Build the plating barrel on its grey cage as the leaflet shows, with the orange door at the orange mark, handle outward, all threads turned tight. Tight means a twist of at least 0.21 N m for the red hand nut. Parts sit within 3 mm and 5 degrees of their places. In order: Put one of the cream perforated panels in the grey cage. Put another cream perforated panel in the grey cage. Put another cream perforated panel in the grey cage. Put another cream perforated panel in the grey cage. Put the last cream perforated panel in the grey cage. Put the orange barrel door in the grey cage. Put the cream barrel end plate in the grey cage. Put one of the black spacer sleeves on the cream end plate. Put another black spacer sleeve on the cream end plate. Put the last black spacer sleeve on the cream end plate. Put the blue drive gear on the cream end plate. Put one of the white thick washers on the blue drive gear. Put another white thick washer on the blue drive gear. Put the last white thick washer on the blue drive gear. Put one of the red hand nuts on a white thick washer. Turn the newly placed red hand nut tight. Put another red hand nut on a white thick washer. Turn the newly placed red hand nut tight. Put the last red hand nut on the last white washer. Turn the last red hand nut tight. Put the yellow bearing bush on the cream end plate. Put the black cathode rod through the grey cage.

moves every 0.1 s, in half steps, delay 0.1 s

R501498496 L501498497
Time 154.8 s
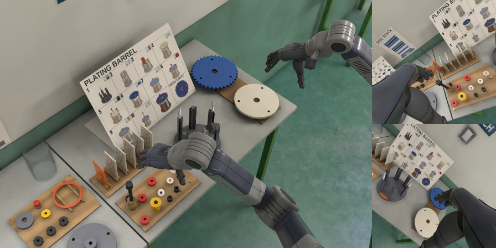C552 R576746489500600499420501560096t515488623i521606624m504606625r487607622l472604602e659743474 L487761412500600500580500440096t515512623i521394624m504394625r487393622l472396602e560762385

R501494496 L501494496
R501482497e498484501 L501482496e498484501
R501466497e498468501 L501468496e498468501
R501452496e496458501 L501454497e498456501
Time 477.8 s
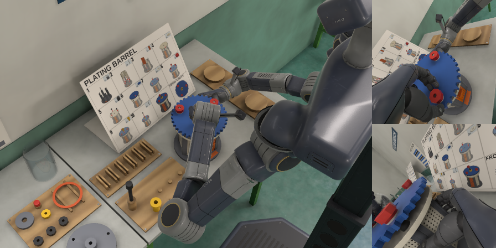C552 R516811500476514404403500525087t515492624i520594626m504594626r487593622l472591608e612775504 L517788470501600500513500401035t515478625i523429625m507428625r490460566l479461559e499751369

L500500500501390502500
L500500500498390501500
L501502497496398501500e560552604
Ri500481500m499493499r501496500 L504504494496406501500t500498500i500501500m500501500
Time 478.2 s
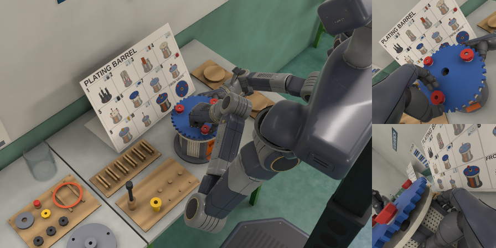C552 R516811500476514404403500525087t515492624i520594626m504594626r487593622l472591608e612775504 L517787471501600501581500441035t515478625i523429625m507428625r490460566l479461559e515769384

L505502496498428501500t500494500i500505500m500505500
L505502496498460501500t500494500e529512543
L503502495496488501500t500499500i500505500m500505500
L501502496496506501500i500505500m500505500e514506497
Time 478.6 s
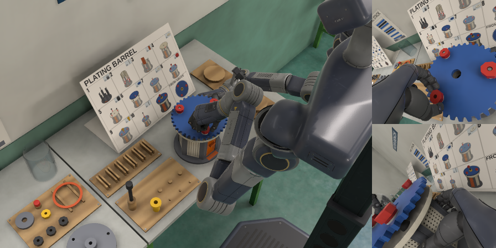C552 R516811500476513404403500524086t515492624i521593626m504594626r488593622l472591608e612775504 L517787471500600502598500481028t514475625i523433625m507432625r490460566l479461559e523774399

L501502496498528501500t501489497i500504499m499504498l500500499e524512471
L503502497500554500500t502477493i499507497m499507496r500500497l500500497
L504500499500570500500t502469489i499511496m499510495
L502498499500582500500i498512496e478484427
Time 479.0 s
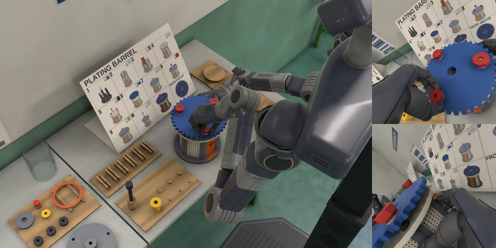C552 R516811500476513404403500524086t515492624i521593626m504594626r488593622l472591608e612775504 L517788470500600500592500461023t515473624i524435625m506435624r490460565l479461558e528776393

L500498500500590500500i498514496m500511496r500500497l501500498
L499500498500598500500t503472490l501499498e422446418
L501500497502604499500i499513496m500510496r500500497l501499498
L501500496499606498500t503474491i499512496m500509497r499500497l500500498
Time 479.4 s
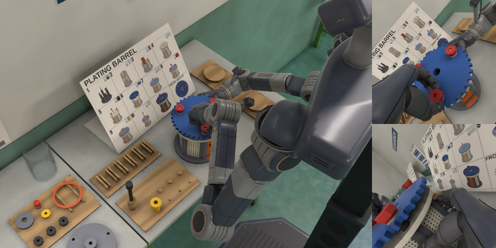C552 R516811500476513404403500524086t515492624i520593626m504594626r488593622l472591608e612775504 L517788470500600499548500412022t515472624i523435625m506436624r491460561l479460555e519769377

Rt501529503i500482501m501494500 L501500496499608498500t502476492i498511497m500508497l500500498
L501500497499608498500t502478493r500499497l500500498e419428504
L501500497500606500500t502479493i498511497m500508497r500499498l500499498
L499500498500606500500t501480494i499511497
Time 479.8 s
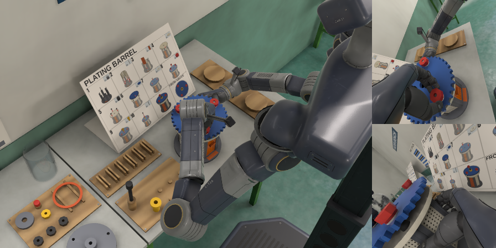C552 R516811500476513404403500524087t515492624i521594626m504594626r488593622l472591608e612775504 L517788470499600499461499408022t515472624i523434625m506435625r490459558l479460553e500753371

L500500500499608498500m500508497r500499499
L502500499499610498500t501481494l500499499
L502500499500610500500i498510497r500499499
L502498499498608501500e473458608
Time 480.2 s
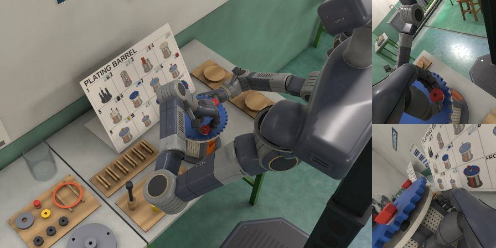C552 R516811500476513404403500524087t515492624i521594626m504594626r488593622l472591608e612775504 L517788470500600500410500455022t515472624i524435625m506435625r490459557l479459551e489744385

L502498499498608501500
L502500499498610501500t501479493i499511496r499499499e492456610
L502498499498610501500e499448604
L502498499498588501500t501489498i499506499m500504499e501442584
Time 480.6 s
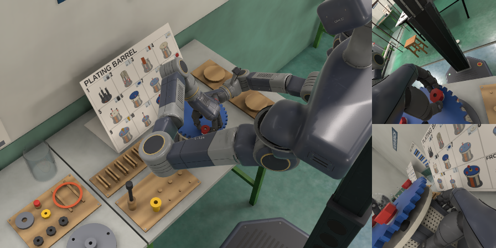C552 R516811500476513404403500524087t515492624i521594626m504594626r488593622l472591608e612775503 L517788470500600501410500544022t514472624i523435625m506435624r490458556l478458551e485735407

L502498499498550501500t501500500i499500500m500501500r501501500e499454549
L501498497500520500500t500502500i499498500m500499500
Lt500502500i500497500m500497500
Lt499503500i500496500m500496500
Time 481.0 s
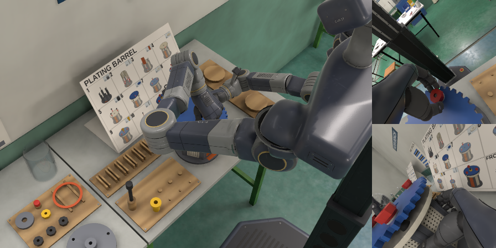C552 R516811500476513404403500524087t515492624i521594626m504594626r488594622l472591608e612775503 L517788470500600500430500571026t515474624i523433625m506434625r491458556l478458551e485726419

Lt500503500m500496500
hold
L502498499500476500500t500502500r499500503l500502504
L502500499501432502500i501499500r499501503l500501503e489514447
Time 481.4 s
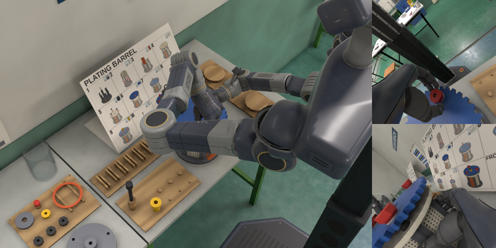C552 R516811500476513404403500524087t515492624i521594626m504594626r488594622l472591608e612775503 L517788470500600500428500569033t515477624i523429625m506429625r491458556l478458551e485727419

L501500497500402500500r499501507l501502506
L503498495500394500500r500501505l500500503e492528399
L503498495500394500500m500499500l500500503
L501498497502394499500r500500502l500500502e508528392
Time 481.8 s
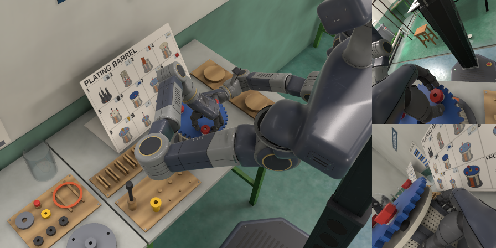C552 R516811500476513404403500524087t515492624i521594626m504594626r488593622l472591608e612775504 L517788470500600499400500505034t515478624i524429625m506429625r490460563l478460556e483731403

L502500499502392499500r500500502
L504500499500392500500r500500502e520518403
L504498499500396500500r500500502l500500501
L503498497500400500500e541538432
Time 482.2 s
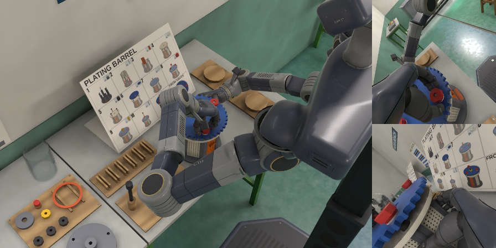C552 R516811500476513404403500524087t515492624i521594626m504594626r488593622l472591608e612775504 L517788470500600499428499431035t515478624i524428625m506428625r490460565l478460558e486736380

L504500499500402500500e551558449
L504500501501404502500l501501501
L504500501501402502500
L503498501500398500500
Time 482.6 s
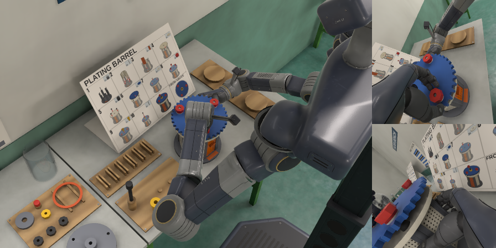C552 R516811500476513404403500524087t515492624i521594626m504594626r488593622l472591608e612775504 L517788470500600500492500400035t515478624i524428625m506428625r490460566l478461559e496746369

L500498500500394500500
L500500500499392503500
L502500499499394503500
L501502497498400501500
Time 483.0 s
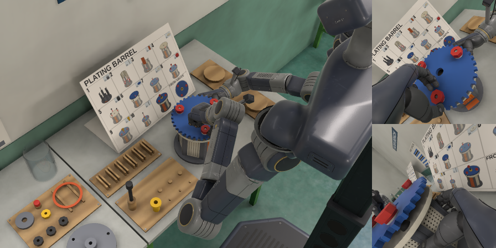C552 R516811500476513404403500524087t515492624i521594626m504594626r488594622l472591608e612775504 L517787470500600501566501425035t515478624i524428625m506428625r490460566l479461560e510765378

L503504495496408499500t500498500i500501500m500501500e547532596
L504504494496432499500t501499500i500505500m500509500
L505502496496464501500m500504500
L503502497496490501500i500505500m500504500
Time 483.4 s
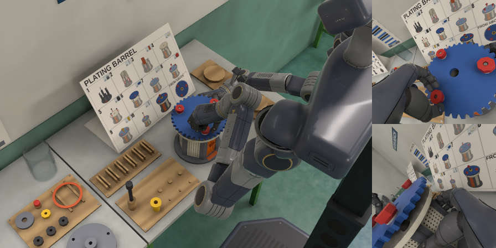C552 R516811500476513404403500524087t515492624i521594626m504594626r488593622l472591608e612775504 L517787470501600501596500474030t515477624i524431625m506433625r490460566l479461560e521773396

L503502497498508501500i500505500m500499500
L503502497500534500500t500495500i500501500m500502500e511506463
L503500497500566500500t501485497i499505498m500506498r500500498l500499498
L501498497500586500500t502476493i498509497m500511496r500500497l501500497
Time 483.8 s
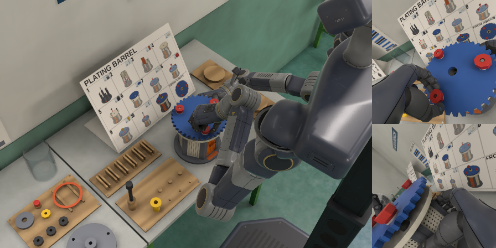C552 R516811500476513404403500524087t515492624i521594626m504594626r488593622l472591608e612775504 L517788470500600500591500459026t515475625i524435625m506434625r490460566l479461560e522773394

L501498497500596500500t502473490i498513496m499513495
L501498497500602500500r500500497l501500497
L501498497500604500500t501473490i498514496m499514495r500500497
L501500497500604500500l500500498
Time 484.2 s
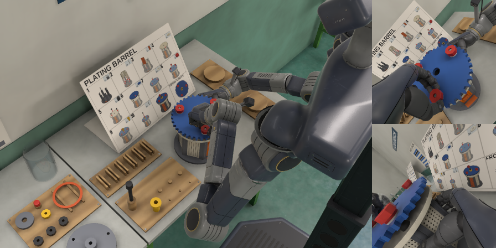C552 R516811500476513404403500524087t515492624i521594626m504594626r488594622l472591608e612775504 L517788470500600499549499413021t517472624i523436625m505435625r490460563l479461557e515767376

L501500497502604499500t500476491i498513496r500500497l500500498
L499500496499604498500t499478492i499511496m501512495l500500498
L499500498499604498500t499480494i499510497m501511496r500499497l500499498e435436528
L500498500502604499500t499482494m501511496l500499498
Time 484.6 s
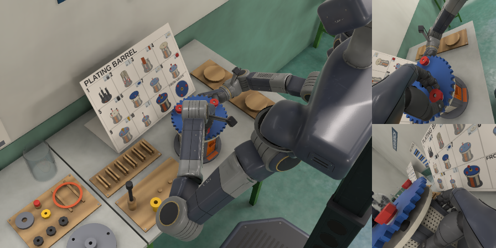C552 R516811500476513404403500524087t515492624i521594626m504594626r488594622l472591608e612775504 L517788469499600499464499407021t517472624i523436625m506435625r490460559l479460553e498749370

L500498500502604499500t499483495i499509498m500510497
L500498500499606498500t499483495i499508498r500499498l500499499
L500498500497606499500t499484495m499509496l500499499
L500498500500606500500r499499499e468452606
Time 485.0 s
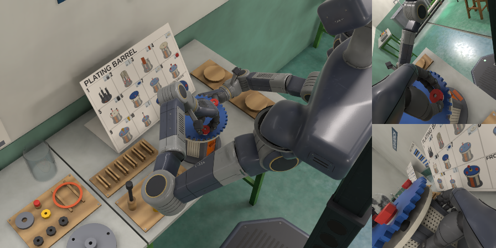C552 R516811500476513404403500524087t515492624i521594626m504594626r488594622l472591608e612775504 L517788469500600500409500459022t516472624i524436625m506435625r490459557l478459552e488742383

L502498499500604500500t499485496i499507498r499498499
L503498501500604500500t499483495i499508497e492456608
L503498501500604500500t499482494m500510496
L503498501500590500500t499489497i499505499m500506498
